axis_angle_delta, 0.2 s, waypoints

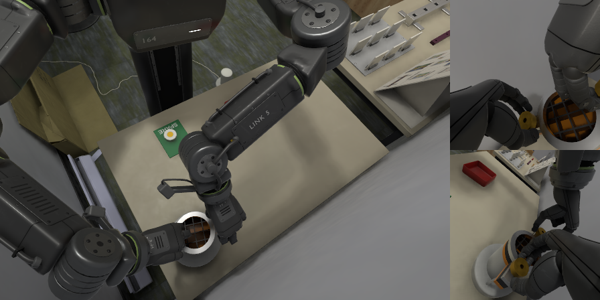R 572 -164 168, -1 -2 -100, 2 100 -2, 26, tips 13 21 104, 20 60 106, 6 58 105, -9 36 47, -18 35 43. L 586 -56 167, 0 1 -100, -98 -18 0, 26, tips 12 -21 104, 20 -58 105, 5 -59 106, -8 -35 47, -19 -35 42. Base. Camera 640 -124 722, -35 24 -90, 38 92 10

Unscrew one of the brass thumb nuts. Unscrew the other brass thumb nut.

right position: -0.1 0.0 0.0; rotation: 0.00 -0.01 -1.00 34.5; gripper: 2.8; thumb: 0.0 -0.2 0.0; index: 0.0 0.1 0.0; middle: 0.0 0.0 0.0; ring: 0.0 0.0 0.0; little: 0.0 0.0 0.0
left position: -0.1 0.2 0.1; rotation: -0.01 0.00 -1.00 34.5; gripper: 2.9; thumb: 0.1 0.2 0.0; index: 0.0 -0.2 0.0; middle: 0.0 -0.2 -0.1; ring: 0.0 0.0 0.3; little: 0.0 0.1 0.3
base: 0.0 0.0 0.0
